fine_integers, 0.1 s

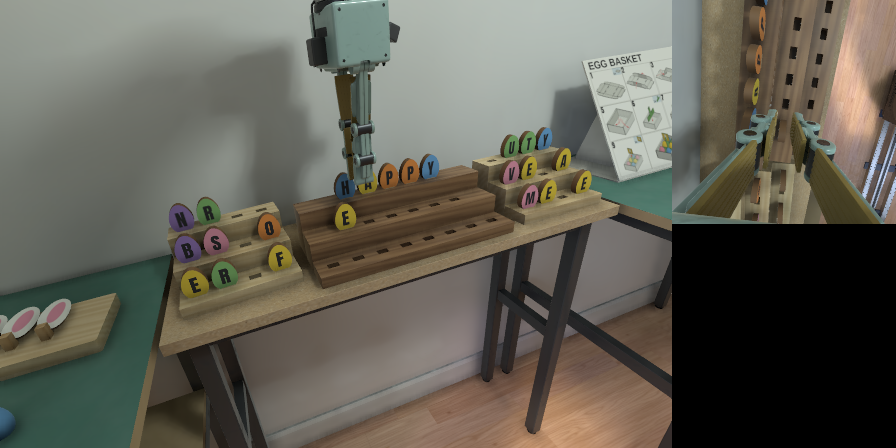R 903 32 965, 1 0 -100, -100 0 -1, 21. Base. Camera 370 234 1144, 86 -24 -44, -32 -94 -11
90302,3165,96520,-22182,22208,-117,2074,0,0,0

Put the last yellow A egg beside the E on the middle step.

90339,-2276,97801,-22196,22240,-65,2074,2,8,1
